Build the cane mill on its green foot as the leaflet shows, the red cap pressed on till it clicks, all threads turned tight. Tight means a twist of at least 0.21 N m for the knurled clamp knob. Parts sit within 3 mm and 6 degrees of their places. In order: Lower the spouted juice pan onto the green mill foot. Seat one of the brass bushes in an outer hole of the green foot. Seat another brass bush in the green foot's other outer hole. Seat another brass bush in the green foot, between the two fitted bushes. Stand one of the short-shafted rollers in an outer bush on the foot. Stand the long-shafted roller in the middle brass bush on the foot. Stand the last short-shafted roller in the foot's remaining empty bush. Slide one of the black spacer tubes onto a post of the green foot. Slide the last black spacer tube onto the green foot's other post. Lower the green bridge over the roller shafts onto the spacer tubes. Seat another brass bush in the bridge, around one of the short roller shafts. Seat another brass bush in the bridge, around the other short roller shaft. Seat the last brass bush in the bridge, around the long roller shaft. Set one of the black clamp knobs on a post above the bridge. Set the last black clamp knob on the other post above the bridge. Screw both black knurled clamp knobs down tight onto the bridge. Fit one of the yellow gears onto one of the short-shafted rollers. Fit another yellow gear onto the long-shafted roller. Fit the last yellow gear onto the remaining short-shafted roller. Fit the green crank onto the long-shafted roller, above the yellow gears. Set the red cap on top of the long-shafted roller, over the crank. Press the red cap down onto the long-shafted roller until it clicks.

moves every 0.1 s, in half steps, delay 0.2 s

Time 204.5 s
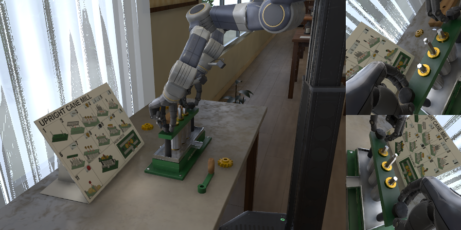C522 R516612556500600501415500448030t514523624i524568625m506569625r491540564l479539558e549545647 L492612502500600500567500426032t515478624i523430625m506432625r490460565l479461558e527527543

R503498497498490499500t502523494i498490497m500492496r500500497l500500498 L503500497498492501500t501481495i499508498m500506497r500500498l500499498
R505500497499544498500t503530490i498485496m500488495l501500497e531584515 L501500498498546501500t502474492i499512497m499510495r500500497l501500497e478530481
R505498497500580500500t503521493i499490497m500492496r500500497l501500497 L500498500500582500500t502481495i499508498m499509496
R501498496500600500500t506522493i499488497m500490496r500500497e532650471 L500498500500602500500t501479494i499508498m500510496r500500497l501500497e457558455
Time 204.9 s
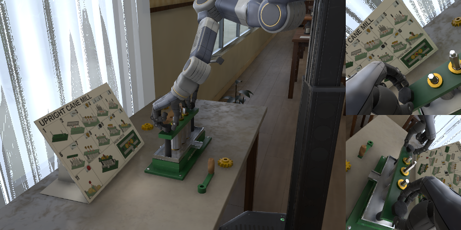C522 R515612557500600500442500418026t514526624i524568625m506566625r490540565l479539559e543525647 L493612502500600500591500459027t515475624i523432625m506433625r490460566l479461559e533520549

R499496496498608501500t507524492i498486496m500488495r500500497l500500497 L500498500500610500500t501476492i499509497m500511496r500500497
R498496494501610502500t507526491r500500497e493614409 L499498498502612499500t501473491i499510497m500512496l500500498e473554460
R501496496501594502500t503514496i499493498m500495498r500500499l500500499 L502498499502596499500t500486496i500505499m500506498r500500499
R501496496501564502500t500501500i500501500m500501500r500500502l500500502 L502498499502566499500t499500500i500500501m500499500r500500502l500500501
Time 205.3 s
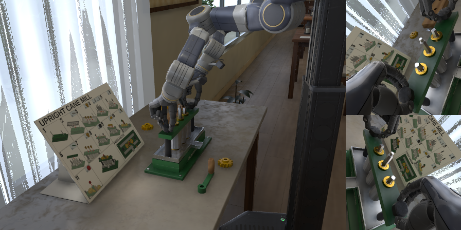C522 R516612557501600499401501483024t513527624i524567625m506565624r490540561l479539555e550561637 L493612502500600498534499406025t517474624i523434624m506434624r490460561l479461555e525535539

R499496496501516502500t500499500i500503500m500502500r500500502l500500502 L502498499502516499500t500502500i500498500m500498500r500500502
R499496498501460502500t501498500i500504500m500503500e498464540 L502498499502458499500t499503500i499497500m500497500e500478506
R502498499501420502500t501498499i500504500m500504500 L502498501500418500500
R502500501500400500500e505400590 L502500501500398500500e521448532
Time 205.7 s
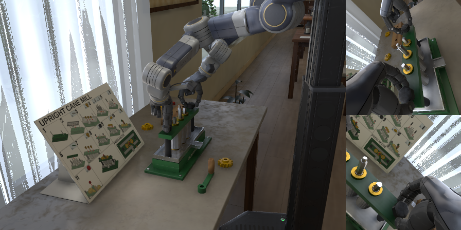C522 R515612556500600500402500518028t511524624i524568625m506567625r491540561l479539556e549567630 L492612502500600500499500400028t517475624i523432625m506432625r490460562l479461555e524538537

R504500501500394500500t503501500i499496500m500497500r499500504l500500504 L502500501500394500500t499500501i501503501m500504501r500499504l500500504
R504500501500394500500t503499501m500496501e475352548 L502498499500396500500m500504501e538438542
R502498499500410500500l500500503 L501498498498408501500t499500500i501504500
R499496498498436501500t501503500i500499500m500499500r500501501 L503498497498436501500t500494499i500502499m500502499
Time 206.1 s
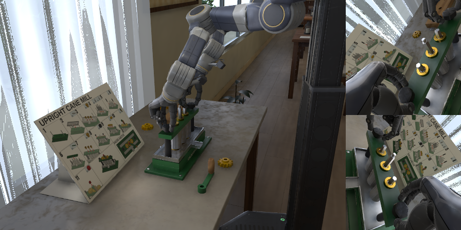C522 R516612556500600500418500443031t514523624i524569625m506569625r490540564l479539558e547539648 L492612502500600500572500430031t516478625i523431625m506432625r490460564l479461558e530525545

R501496498498480499500t501515496i499493498m500495497r500501499l500500498e481446490 L503500497500480500500t501483496i499506498m500506497r500500498l500500498e509484510
R504498499499534498500t502526492i499489496m500490495r500500497l501500497 L501500498501536502500t503473492i498511497m500512495r500500497
R503500497500574500500t503527491i498486496m500488495r500500497e546636511 L501498498499578502500t503471490i498514496m500514494l501500497e462548466
R501498498501596502500t504526491i498486496m500487495r500500497l501501497 L500498500498600501500t502471490i498514496m500514494r500500497l501499497
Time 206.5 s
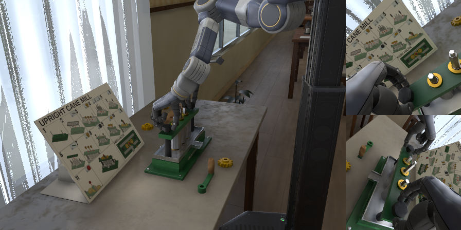C522 R515612557500600500443500418028t515525624i524568625m506567625r490540565l478539559e542525647 L493612502501600500592499461027t515475624i524434625m506433625r490459566l479461559e534520549

R499496498501606502500t505526492i498486496m500486495r500500497e516638442 L500498500500608500500t501472490i498515495r500500497e461558454
R499496498500610500500l501501498 L502498499502610499500l500500498
R499496498501600502500t503516496i499492498m499492497r500500499l500500499e488592406 L501498498502600499500t500482495i499508498m500508497l500500499e481546466
R501498498502572501500t501504499i500499500m500499500r500500501l500499501 L502498499502572499500t500497500i500501500m500501500r500500501l500500501
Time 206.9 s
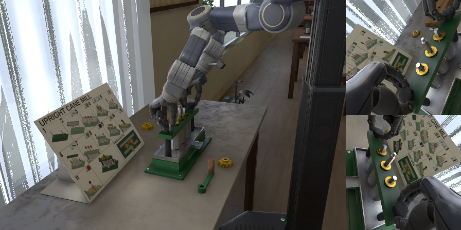C522 R516612557500600500405500469024t513527623i524566625m506566624r490540562l479540556e550554643 L493612502500600499547499412024t517474624i524435625m506435625r491459562l479460556e526531541

R502498499502542501500t500500499i500502500m500502500 L502498499502542499500t500501500i500499500m500499500r500500502
R502498499501518502500t501498500i500504500m500503500 L504498499500518500500t499503500i500498500m500498500
Rt501498500i499504500m500503500r500500501 Lt499503500i500497500m500497500
Rt501499500m500502500 Lt499504500i500497500m500497500
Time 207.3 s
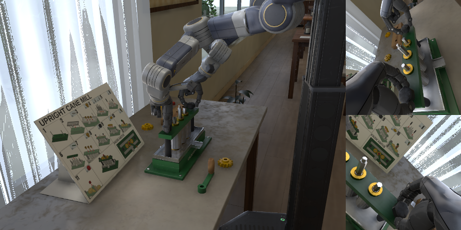C522 R516612556500600500403500523027t512525624i524567625m506567625r490540562l479539556e549569628 L492612502500600500494500400027t517475625i524433625m506434625r491460562l479460556e524539536

Ri500501500 L502500499t500502500m500497500
Lt500501500i500498500m500497500r500500501l500501501
R500498500500480500500 L502500499500480500500t499500500r500500502l500500502
R500498500500444500500e503452559 L502498499500444500500i500499500l500500502e501472512
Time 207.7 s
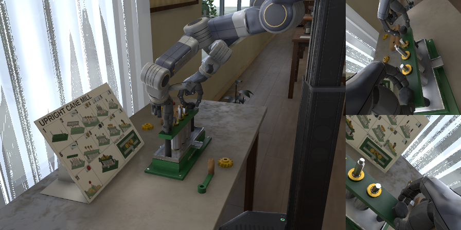C522 R515612556499600500403499525032t513523624i524571625m506570625r490540562l479539556e549569627 L493612502500600500492500400034t517479625i524430625m506430625r491460563l479460556e524539536

R502498501500416500500 L501498502500416500500i500499500r499500502l500500502
R505500503500400500500e507398591 L502498501500400500500e516450531
R504498501500394500500t501499500i500496500m500496500r500500504l500500504 L502498501500396500500t499494500i500505500m500505500
R504500501499394498500t502499501e475352548 L502498499501398502500r500500501l500500501e538440542
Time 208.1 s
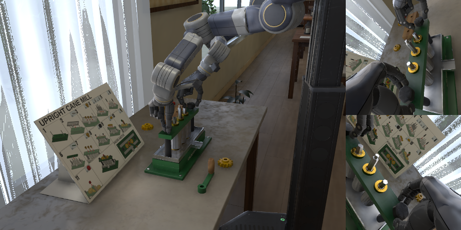C522 R515612556500600500402500479033t514522624i524570625m506570625r490540562l479539556e550554643 L492612502500600500538500407036t516479625i524428625m506428625r490460565l479461559e526532541

R502498499498408501500m500496501 L501498498498412501500t499494500i500505500m500505500
R501496498498436501500t501502500i499500500m500499500e479418499 L501498498500438500500t501497499i500501499m500501499e532456529
R501496498498480501500t501512498i499496499m500496498r500501498l501500498e478444487 L502500499500480500500t502487497i499505499m500505498r500500498l501500499
R503498497498534499500t502522495i498491498m500491496r500500497 L502500499498534501500t504476493i498511497m499510496r500500497l501500497
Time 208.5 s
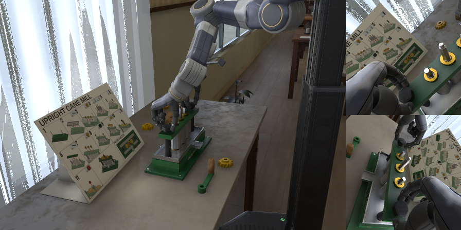C522 R515612557499600501440500420031t515521624i524569625m506567626r490540566l478539560e545529648 L492612502501600500589499454028t514476625i524433626m506432626r490460566l478461560e533521549

R503500497499574498500t502526492i498487497m500488495l501500497 L500498500501576502500t504471490i498514496m499513495e465548470
R501498498500598500500i498488496r500500497l501500497 L501498502500598500500r500500497l501500497e457556455
R499496498501608502500t505524491i499488496m499487494r500500497 L500500500500606500500t502470489i498515495m500513495r500500497l501500498
R499496498501610502500r500500497l501500497e499620416 L502498499502608499500l501500498e473556461
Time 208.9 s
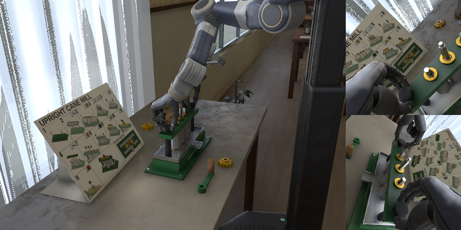C522 R516612556501600500418501442025t514527624i523567625m506567625r490540564l479539557e549547647 L493612502500600499570500429024t516473624i524434625m505434625r490460563l479461557e528529543

R500498500501598502500t503515496i499493498m500492497r500500499l500500499 L502498499502596499500t501482495i499509498m500508498r500500499l500500499
R500496500501570502500t500503500i499499500m501499500r500500501l500500501 L502498499502568499500t500497500i500501500m500501500r500500501l500500501
R500496500501528502500t500499500i499502500m501502500 L502498501500526500500t500501500i500499500m500499500r500500502e496510491
R500496500502472501500t500498500i500503500m500503500r500500502e495472528 L502500501500468500500t500503500i500498500m500498500
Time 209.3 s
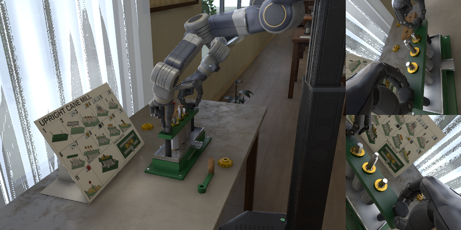C522 R516612556500600500401500512025t513526624i524566625m506566624r490540561l479539555e550568630 L492612502500600500504500400024t516473624i524434625m505434625r490460561l479461555e524539537

R502498499502426499500t501498500i500504500m500504500 L502500501500424500500t500503499i500497499m500496499
R502500501500402500500e507404591 L502498499501402502500t500503500i500496500e516452529
R503500503500394500500t501501501i500497501m500496501r500500503l500500503 L502498499501396502500t500496499i499501500m501501500r500500503l500500503
R505500503500394500500t501501500i500497500m500496500e481358555 L502498499500396500500t501484497i499508499m501507499r500500501l500500502e535438540
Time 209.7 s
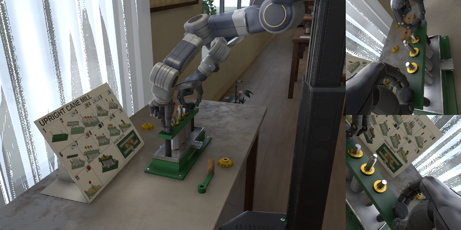C522 R515612556500600501400500492032t514522624i523569625m507569625r490540563l479539556e549561637 L492612502500600500525500403030t515477625i524432625m505432625r490460563l479461556e525536539

R504498499498404499500i500496500m500495500 L502498499500406500500t500494500i500504500m501503501r500500503l500500503
R501496498498430499500t501503499i500499499m500499499 L502498499500432500500t501499500m500499500e533452533
Rt501511498i499494499m500495498r500501499l500500499 L502500499500470500500t502488497i499503499m500505498r500499500l500500499
R503500497500522500500t502521494i499490497m499491496r500500497l500500498e515540509 L502500499498524501500t504477493i498509498m499511496r500500497l500500497
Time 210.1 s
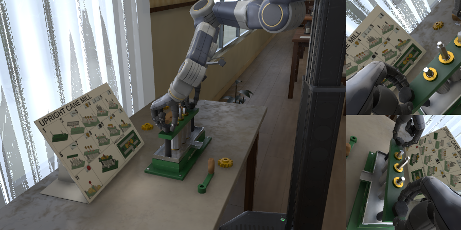C522 R515612557500600501438500421030t514523624i524569625m507567626r490540566l479539559e543526647 L493612502500600500588500453028t514475624i524433625m507432625r490460565l479461559e533521548

R503500497500568500500t503529491i498485496m499486495l501500497 L502498499498570501500t504471490i498513496m499514495l501500497
R502498499498594501500r500500497e545652488 L500498500500594500500r500500497l501499497e463560460
R499498498498606501500t505527491m500486495r500500497l501501497 L500500500502604499500t502471490i498514496m500513495r500500497e462558456
R499498498501610502500i498485496 L502498499502608499500i498513496l500500498
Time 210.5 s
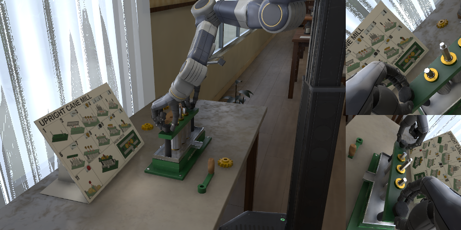C522 R516612556500600501427501432025t513527623i524567625m506566625r491540563l479539557e547537648 L493612502500600499579499438025t516474624i524434625m506434625r490460564l479461557e531526546

R499498498502604501500t503520494i499490497m500491496l500500499e491602403 L502498499502600499500t501479494i499509498m500509497l500500499e481548466
R500498500502578499500t501506498i500498499m500498499r500500501l500499501 L502500499500574500500t500494498i500503499m500503499r500500501l500500501
R500498500500540500500t501500500i500502500m499501500 L502500499500536500500t500501500i500499500m500499500
R500498500501482502500t501499500i500504500m500503500 L502498499500478500500t500502500i500498500m500498500e499488504
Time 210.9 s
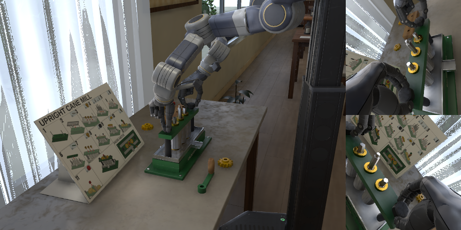C522 R516612556500600500400500503024t513526624i524566625m506566625r491540561l479540555e550564634 L493612502500600500513500401024t516474624i524434625m506434625r490460561l479460555e525538538

R502498499501432502500t501498500i500504500m500504500r500500501e501440568 L502498499500430500500t500503500i500497500m500497500
R502498501500406500500t501498500m500504500 L502498501501406502500t500503500i500497500m500497500
R502500501500396500500t501501500i500496500m500496500r499500504l500500504e501386584 L502500501501396502500t499499500i499500500m501504500r500500504l500501504e524448537
R504500501500394500500t501501500i500496500m500496500 L502500499500394500500t500487498i499506499m501505499r500500503l500501503
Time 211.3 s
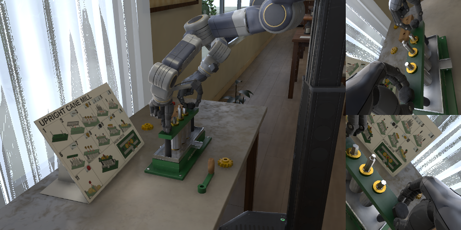C522 R515612556500600500400500496031t514523624i524569625m506569625r491540562l479539556e550562636 L492612502500600500521500402030t516476624i524432625m506432625r491460562l479460556e525536539

R504500501500400500500m500495500e461344527 L502498499500402500500t502476494i498512498m500511497r499499499l501500500e541438539
R502498499498424501500t501501500i499500500m501500500 L502498499500426500500t501500500i500504500m500499500r500500501l500500501
R501496498498458501500t501512498i499495499m500495498r500501499l500501499 L502498499500460500500t502491498i500502499m500505498r500500501l500500501
R505498497499512498500t502523494i498489497m500490496r500500497l501500497e507518504 L502498499498514501500t503480494i499508497m500510496r500500499l500500499e495508495
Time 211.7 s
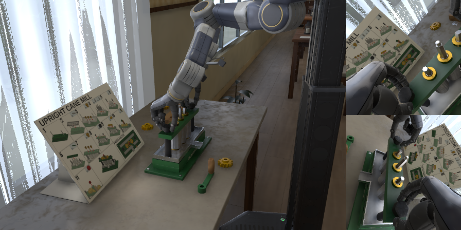C522 R516612557500600501431501427029t514523624i524568625m506568625r490540566l479539559e546535648 L493612502500600500583500445026t514475624i523433625m506433625r490460565l479461558e531524547

R503500497499560498500e541612514 L502498499498562501500t504474492i499510497m499513495r500500497
R501498498498590501500t503520494r500500497l501500497e546650494 L502498499500590500500
R499496498501606502500t505523493i498489497m499489496r500500497l501500497 L502498501502604499500t502480494i499509498m500509497r500500497l501499498
R499496498501610502500t505525491i498487496m499487494e505630424 L502498499502608499500t501478494m500509497r500500497l501499498e470558458
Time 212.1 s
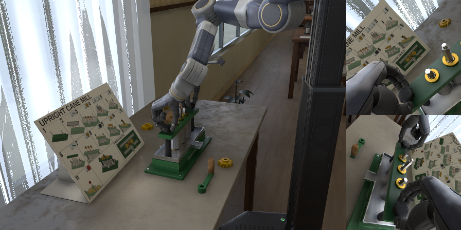C522 R516612556501600501429501429025t513527624i524567625m506566625r490540564l479539557e547536648 L492612502500600499581499441025t515474624i524433625m506434625r490460563l479461557e531525547

R499496498501608502500t504522493i499489497m500489496r500500498l500500498 L502498499502604499500t500483496i499506499m500507498r500500498
R500496500501584502500t501509498i500496499m501496499r500500501l500500501e491572418 L502498499502578499500t500494499i500503499m500503499r500500501l500501500e487534474
R500496500501550502500t500499500i500502500m501501500 L504498499502546499500t500501500i500500499m500500499l500501502
R500498500501494502500t500498500i500503500m500503500 L502500501500490500500t500502500i500498500m500498500
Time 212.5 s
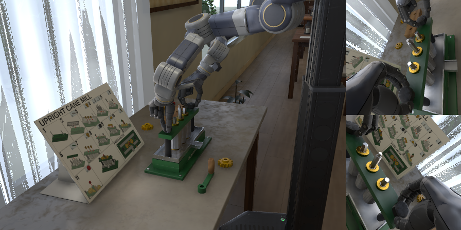C522 R516612556500600500400500500024t513526624i524566625m506565625r490540561l479539555e550564635 L492612502500600499515499401025t516474624i524433625m506434625r490460560l479460555e525538538

R502498499501440502500t501498500i500504500m500504500e504448561 L502500501500438500500t500503500i500497500m500497500l500500501e506472517
R502498501500408500500t501499500 L502498501501408502500t500503500i500497500
R502498501502396499500t502502500i500498500m500497500r500500504l500500504e502390586 L502498501501396502500t500499500i499502500m501503500r500500504l500500503e522446536
R502500501500394500500t502501500m500495500 L502498499500394500500i499504500
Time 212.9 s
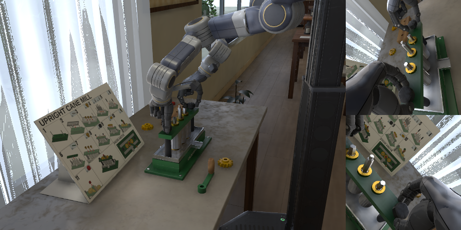C522 R515612556499600500400499499031t513523624i524569625m506568625r490540562l479539556e550563635 L492612502500600500518500402030t515477624i524431625m506432625r490460562l479461557e525537538

R504500501499396498500e465346534 L501498498500398500500t499499500i500503500e540438541
R502498499498420501500i500496500m500501500e452352500 L503500497498422501500i500504500m500499500
R501496498498450501500t500509498i499497499m500496498r500501500l500500499 L503500497500452500500t501489498i500502500m499504499r500500499l500500499
R505498497499502498500t501520495i498491498m500491496r500500498l500500498 L503498497500502500500t503478494i499507498m499510496r500500497l500500497
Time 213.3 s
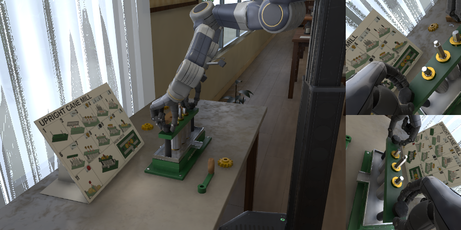C522 R516612557500600501430501429030t515524624i524569625m506568626r490540566l479539560e547536649 L492612502500600500582500443029t515477625i524433625m507433625r490460566l479461559e531525547

R505500497499554498500t503529490i498486496m499486494r500500497l501500497e539606517 L501498498498554501500t503475492i498509497m499513495l501500497e474536478
R503498497498586501500t503524492i498487496m499488495r500500497 L500498500498588501500t502479494m500511495r500500497
R499498498501602502500t505526491i498486496m499486495r500500497l501501497e530648463 L500498500500602500500t500479494i498510497m500511496r500500497l501499498e459560455
R499498496500610500500t505526491r500500497 L502498499502608499500t500476492i499511496m500512495l500500498
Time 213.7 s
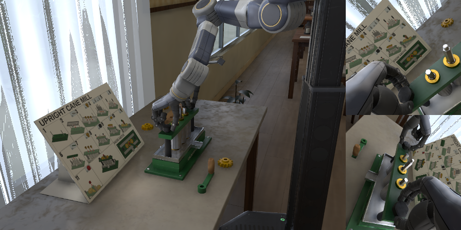C522 R516612557500600500425500433024t513528623i524568625m506567625r490540564l479539557e549543648 L493612502500600499578500437025t517474624i524434625m506434625r491460563l479461557e530528545

R499498496500610500500t504524492i498488497m500488496l500500498e494610404 L501498498502606499500i499511497m500511496l500500498e475550461
R499498498501588502500t502512497i499495499m500495498r500501500l500499500 L502498499502586499500t500489497i499505499m500505498l500501500
R499498498502560501500t500501500i500501500m500501500r500500502l500500501 L502498499502556499500t500501500i499499500m500499500r500500501l500500501
R502498499502532501500t500499500i500503500m500503500l500500502 L502498499500528500500t500502500i499498500m500498500
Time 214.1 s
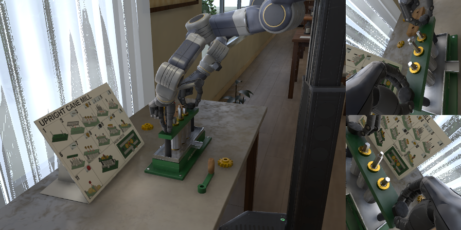C522 R516612556501600499400501505024t514527624i524567625m506565625r490540561l479540555e550567632 L492612502500600500511500401025t517474624i524434625m506435625r491460561l479460555e525539537

R502498499501512502500t501498500i500504500m500504500 L502498499500510500500t500503500i500497500m500497500
Ri500504500m500503500 Lt499503500i500497500m500497500
Ri500502500
L502500499500498500500m500497500r500500502l500500501
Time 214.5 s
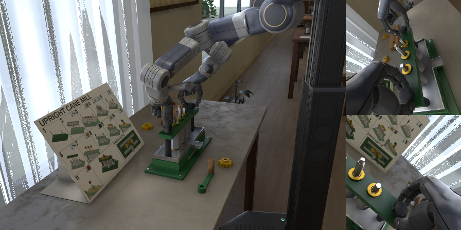C522 R516612556500600500403500525030t513524624i524569625m506568625r490540563l479539556e550570627 L493612502500600500491500400030t517477624i523432625m506432625r491460562l479460556e524541536

R500500500500474500500e497476530 L502500499500472500500t499501500i500499500l500500502e500484506
R502500499500438500500 L502498499500436500500t499500500i501499500m500498500l500501502
R502498501500412500500t500500499e506420587 L502498501500410500500r500500502l500500502e511456528
R504498501500398500500t501500500i500499500m501499500r500500503l500500503 L502498501498398501500t499498500i501500500m500501500r499500503l500500502
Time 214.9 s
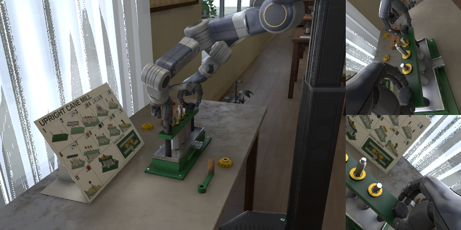C522 R515612556500600500401500511033t514523624i524571625m506570625r490540563l479539557e550565634 L492612502500600500507500400035t516479624i523429625m506429625r491460563l479460557e525538538

R504500501500394500500i500496500m501496500e494372574 L502498501498392501500t499495500i500504500m500505500e530442544
R504500501500394500500t501499500 L502498499501394502500e538434544
R502498499500414500500t500499500i500496500m500496500 L501500498501414502500t500501500i500504500m500505500
R501496498498444499500t500501500i500499500m500499500 L501500498500444500500t501501500i500504500m500504500
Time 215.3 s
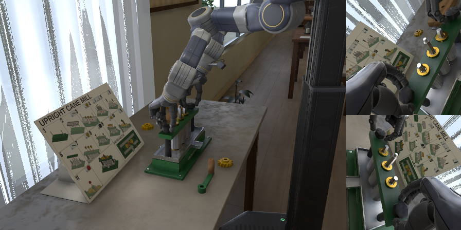C522 R516612556500600501414500448032t515522624i524570625m506569625r490540565l478539559e549547646 L492612502501600500568499426033t515477624i524429625m506430625r490460566l478461559e529529544

R503498497498496499500t501510499i499496499m500496499r500500499l501500499 L502498499498498501500t501493499i500502500m500503499r500500499
R504498499498548501500t502520496i499491498m500492497r500500497l501500497 L502498499498552501500t502481496i499506498m500507497r500500497l501500498e473530476
R502498499500582500500t503528491i498486496m499487494e549644498 L502500499500586500500t502477494i498508498m500509496
R499498498500600500500m499486494r500500497e529642461 L502500499500600500500t501479494i498509497r500500497l501500497
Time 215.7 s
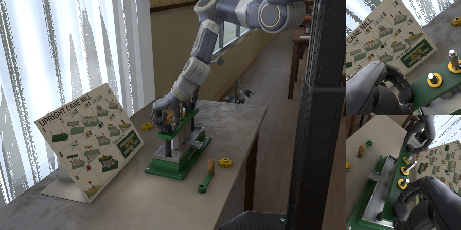C522 R516612556500600500436500423027t515525624i523568625m506567625r490540565l479539559e547536649 L492612502500600499588500452028t515476624i524433625m506434625r490460566l478461559e532525548

R499496498501606502500t503527491i498484496m499484494r500500497l500500498 L501498498500606500500t501477493i499510497m500511496r500500497e468560457
R499496498501608502500t503525492i498485496m500485495 L500498500502608499500i499511497
R499496498501590502500t501513497i499493499m500493498r500500499e493582411 L502498499502590499500t500489497i499505499m500505498r500500499e483542467
R502498499501560502500t500501500i500502500m500501500r500500502l500500501 L502498499502560499500t499500500i499500500m500499500r500500502l500500501
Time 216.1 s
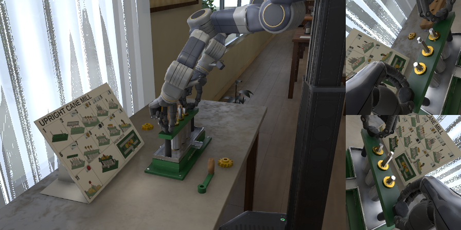C522 R516612556500600500403500476024t515527624i524567625m506566625r491540562l479539556e551558641 L493612502500600499541499409025t516474624i523434625m506434625r490460563l479460557e527535541

R500498500501510502500t501499500i500503500m500503500r500500502 L502498499500508500500t499502500i499498500m500498500r500500502
R500498500502454499500t501498499i500504499m500504499e498462546 L502498499500450500500t499503500i500497500m500497500e503478512
R501498502502416499500i500504499m500503499 L501498502501414502500t500503500i500497500m500497500
R502498501500400500500t500501500i500501500m501500500r500500502l500500502e503398590 L501500502500398500500t499500500i501500500m501500500r500499502l500500502e519448534
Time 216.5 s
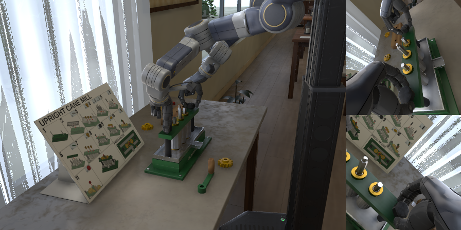C522 R515612556500600500402500517028t514524624i524568625m506567626r491540562l479539556e551569630 L493612502500600500499500400028t517475624i523432625m506433625r490460563l479461557e525541537

R504500501500394500500t500500501i500497501m501496501r499500503l500500503 L502500499500392500500t499494500i500504500m501505500
R504500501500394500500i500497501m500496501e471350549 L504498499500392500500t499494500m500505500e539434546
R502498499498412501500t500499500i500495500m500499500 L504498499500412500500t500499500i500504500m500504500r500500501
R501496498498442501500t500508498i499497499m500496498 L504498499500442500500t502488497i499503499m499505498r500500499
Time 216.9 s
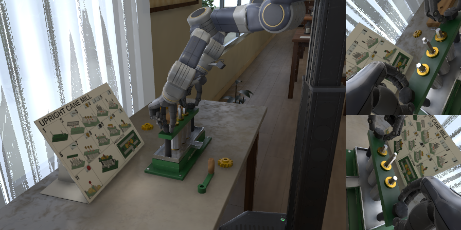C522 R516612557500600501419501441030t515523625i524569626m507568626r490540565l479539559e548541648 L492612502500600500573500432029t514476625i524432625m507433625r490460565l478461559e531527546

R503498497498490501500t501519495i499491497m500492496r500501498l501500498 L501500498498490501500t503477493i499508497m499510495r500500497l501500498e505490503
R503500497498542501500t503528491i498487496m499487495r500500497e534582510 L501500498498544501500t504469489i498512496m499514493
R503498497500580500500t503528490i498486495m499486494l501500497 L502498499501582502500t504471490m500513494r500500497l501499497
R499496498500598500500i498486496r500500497e534642462 L500498500501602502500t502471490i498513496m500514495r500500497e460564457
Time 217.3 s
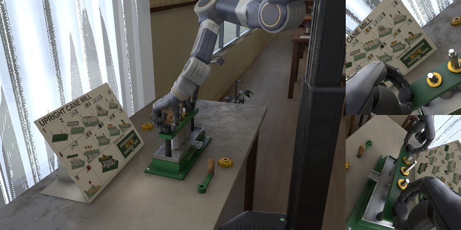C522 R516612557500600501437500422025t514526624i524567625m506566625r490540565l479539559e548536649 L493612502500600500589499454025t515474624i524434625m506434625r490460564l479460558e532524548

R499496498498606501500t505527491r500500497l501500498 L500498500500608500500l500500498
R499496498501608502500l500500498e499610407 L502498499502610499500m500513495r500500497l500500498e473554460
R499496498501592502500t502514496i499493498m500493497r500500499l500500499 L502498499502594499500t500485496i499506498m500506497r500500499l500500499
R500498500501564502500t500501500i500501500m500501500r500500502l500500501 L502498499502564499500t499500500i501500500m500500499r500500501l500500501
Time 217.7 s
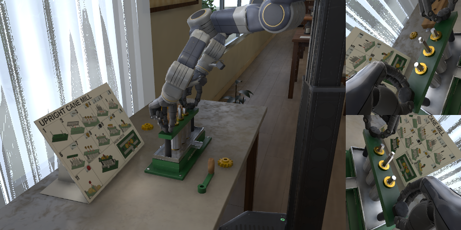C522 R516612556500600500403500474024t514527624i524566625m506566625r490540562l479539556e553559642 L493612502500600499543499410024t516474624i523435625m506435625r490460561l479460556e527535541

R500498500501516502500t500499500i500502500m500502500r500500502 L502498499500514500500t500502500i500499500m500498500
R500496500502460499500t501498500i500504500m500503500e494464541 L502498499500456500500t500503500i500498500m500497500e501478510
R502498499502420499500t501498500i500504500m500503500 L502498501500416500500t500503500i499497500m500497500
R502500501500402500500t500499499i500503500e501400593 L501498502500400500500t500503500i499497500m500497500e517448535
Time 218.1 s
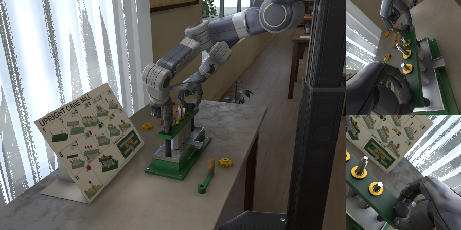C522 R515612556500600500401500513028t513524624i524568625m506567625r490540562l479540556e552568633 L492612502500600500504500400028t516476624i524433625m506432625r490460561l478460556e525539538

R502500501500394500500t501501500i500496500m501496500r500501504l500500503 L502500499500394500500t499494499i500501500m501502500r500500504l501501504
R504500501500392500500t501501500i500496500m501496500e473352555 L502500499500392500500t500482496i500507499m500508498r500500502l501501502e537436546
R504498499498410501500t501499500 L503498497498408501500t502471492i499513497m500513496r500499499l500500499
R502496499498438501500t501504500i499499500m500499500r500500501 L502498499500438500500t504470490i498513497m499513495r500500497l501500497e533454531
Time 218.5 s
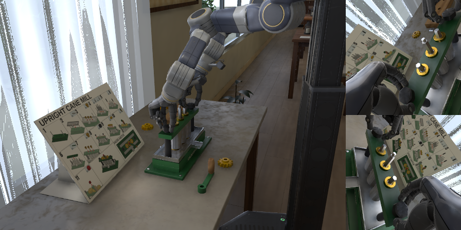C522 R515612556500600501412501452032t514523624i524570625m506569625r490540563l479539557e551551646 L492612502500600500564500423033t516478624i523430625m506430625r490460562l479460557e529531544

R503498497498484499500t502515497i499493498m500494498r500500498l501500498 L502498499501486502500t505471490m500514495r500500497
R503500497498538499500t503526492i498488496m499489495r500500497 L500498500499540502500i498513497r500500497l501499498e481524484
R503498497500576500500t503527491i498486496m499487495l501500497e549636498 L500498500498580501500i499513496l500500498
R501496498500598500500t505527490i498486496m499486494r500500497e536644464 L501498502500600500500r500500497l500500498
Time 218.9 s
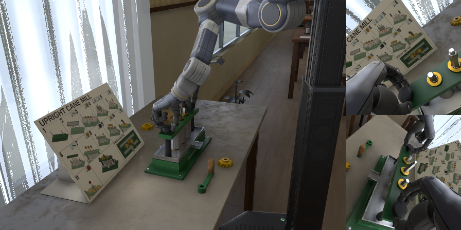C522 R516612556500600501438500421026t514526624i524567625m506567625r490540565l479540558e548536649 L493612502500600500589500455025t515473624i523433625m506433625r490460561l479461556e533525548

R499496498501606502500t505526491r500500497l500500498 L501500502502608499500t503471490r500499497l500500498
R499496498501608502500m500486495l500500498e501614409 L502498501502608499500t502472490i498511496m499512495l500499498e475556459
R499496498501596502500t502515496i499493498m500493497r500500499l500500499 L504498499500594500500t501484496i499506499m500506498r500500499l500500499
R500498500501568502500t500502500i499500500m500499500r500500501l500500501 L502500499500566500500t500498500i500501500m500501500r500501501l500500501
